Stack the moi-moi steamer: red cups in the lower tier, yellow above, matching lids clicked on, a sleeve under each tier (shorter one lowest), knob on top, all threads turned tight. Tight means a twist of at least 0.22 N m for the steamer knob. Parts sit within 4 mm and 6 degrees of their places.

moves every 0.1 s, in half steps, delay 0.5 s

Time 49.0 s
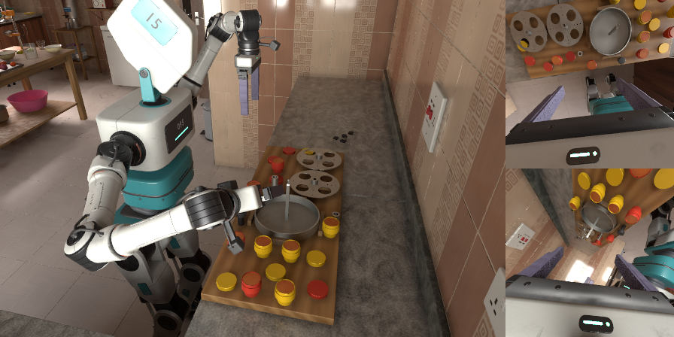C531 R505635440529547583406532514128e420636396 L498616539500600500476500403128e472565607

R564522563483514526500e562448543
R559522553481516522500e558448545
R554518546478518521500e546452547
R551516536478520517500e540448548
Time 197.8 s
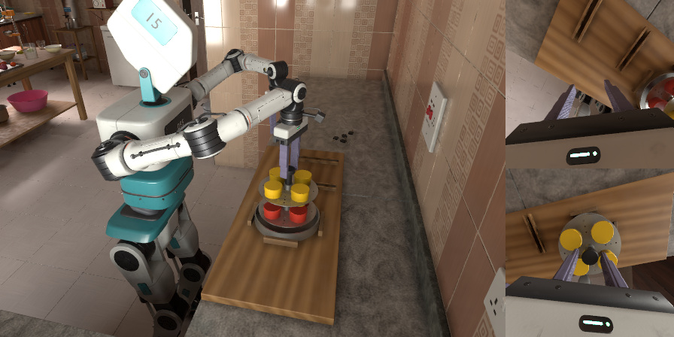C531 R528656496500600500447500415053e471601449 L525665580503600501546500411071e482605642

hold
R500500502500500498461
R500500502500502498500
R500502500500516500500
R500504500500536500500
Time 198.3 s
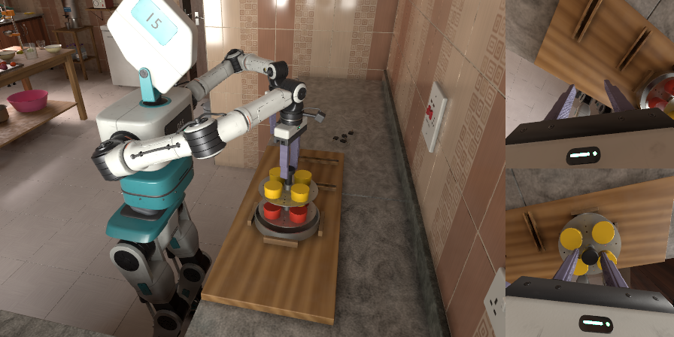C531 R528656496500600499446499416039e471601449 L525665580503600501546500411071e482605642

R500506502500566500500
R500506502502594500500
R500506502502606500500
R500506502500608500500
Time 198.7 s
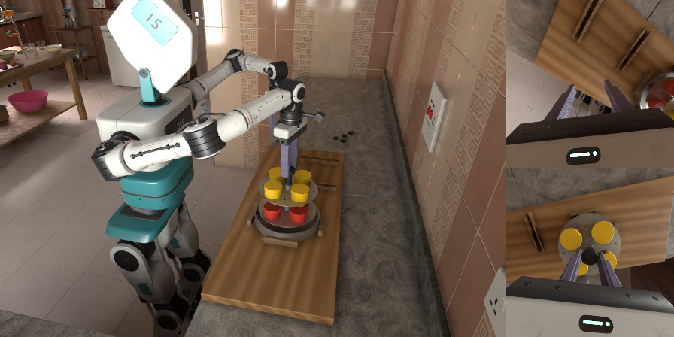C531 R528656496500600499442499418038e471601449 L525665580503600501546500411071e482605642

R500506502500608498500
R500506502500608498500e492484501
R500506502500610498500
R500506502500610498500
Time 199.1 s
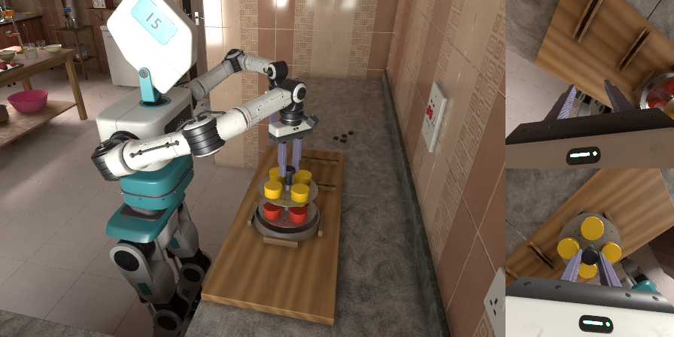C531 R528656496500600499405499469038e471599450 L525665580503600501546500411071e482605642

R502506502500608498500
R502506502500608496500
R502506502498608496500
R502506502498608498500e491480509
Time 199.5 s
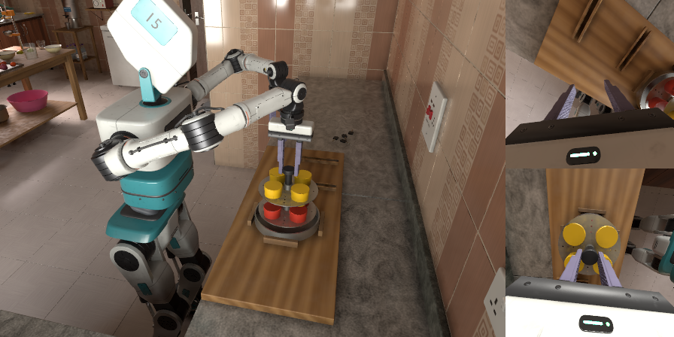C531 R528656496499600499413499549038e470596451 L525665580503600501546500411071e482605642

R502506500498610498500
R502506500498610498500
R502506500498608500500
R502506500498606500500
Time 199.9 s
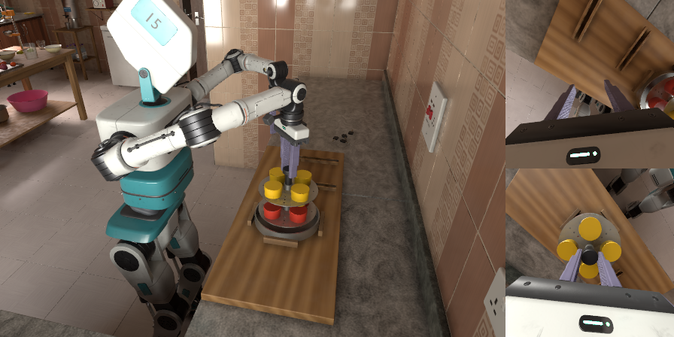C531 R528656496500600500477500597038e468594451 L525665580503600501546500411071e482605642

R502506500498592500500
R502506500498574500500
R502506500498560500500
R502506500500546500500e495488511
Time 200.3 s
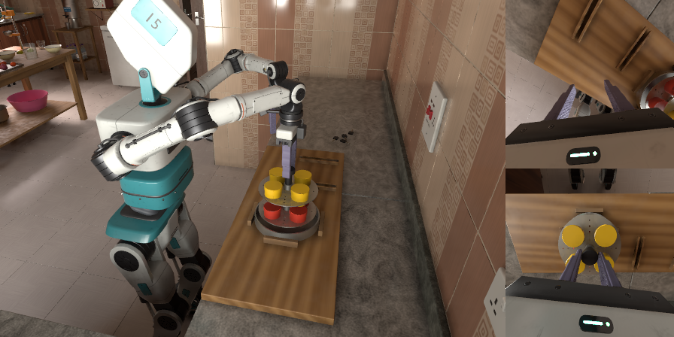C531 R528656496500600500556500583038e467590453 L525665580503600501546500411071e482605642

R502506500500524500500
R502506500500508500500
hold
hold
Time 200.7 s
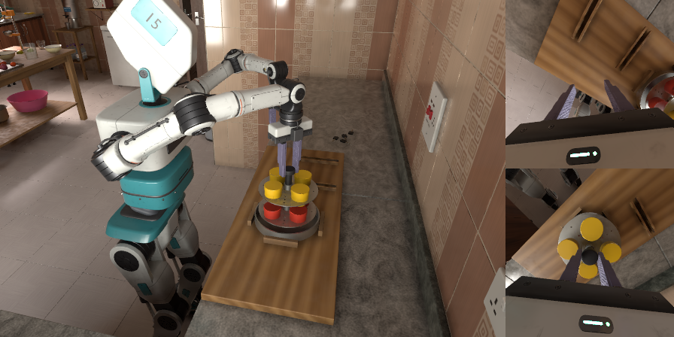C531 R528656496501600500593500538038e466587455 L525665580503600501546500411071e482605642

R502506500500532500500
R502506500500558500500
R502506500500542500500
hold
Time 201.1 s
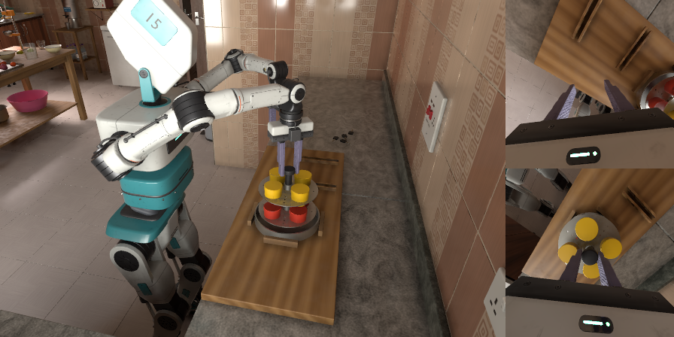C531 R528656496500600500596500528038e465586456 L525665580503600501546500411071e482605642

R500506500500504500500
hold
R500506500500506500500
R502506500500522500500
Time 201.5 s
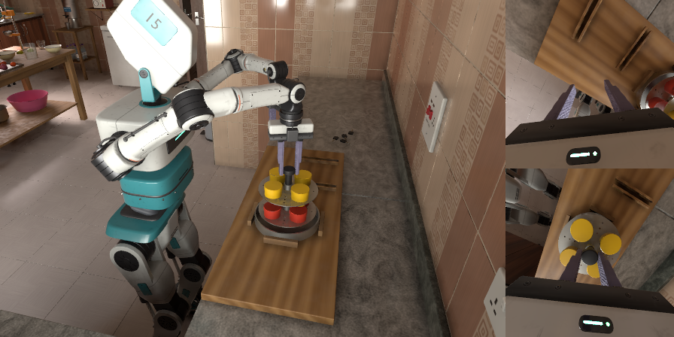C531 R528656496500600500600500502038e464585457 L525665580503600501546500411071e482605642

R502506500500534500500
R500506500500526500500
hold
hold
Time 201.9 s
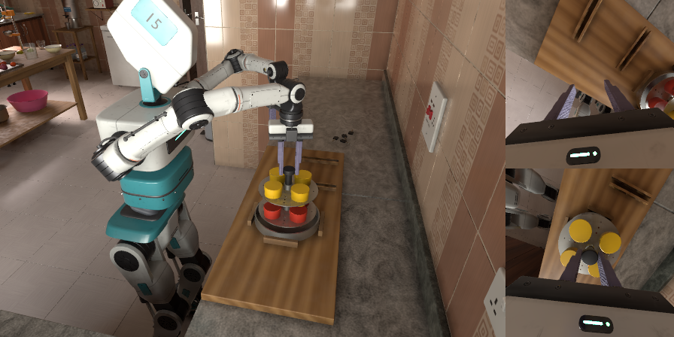C531 R528656496500600500600500499038e464585457 L525665580503600501546500411071e482605642

hold
R500506500500504500522
hold
hold
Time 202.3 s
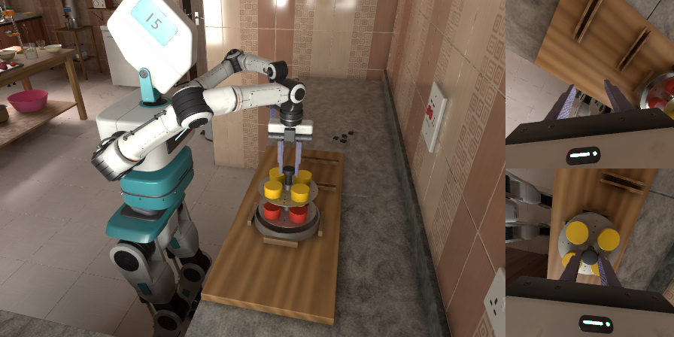C531 R528656496500600499599500484038e464584457 L525665580503600501546500411071e482605642

R502502500
hold
hold
R500496500
R500490500
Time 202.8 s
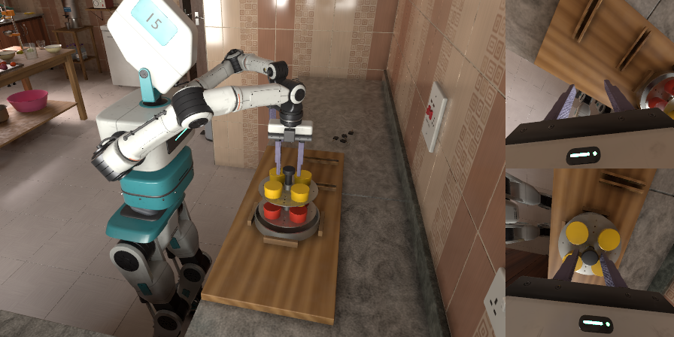C531 R528657497500600499598500483060e464584457 L525665580503600501546500411071e482605642

R497480494
R494468485
R488458469
R482452454
R479452440
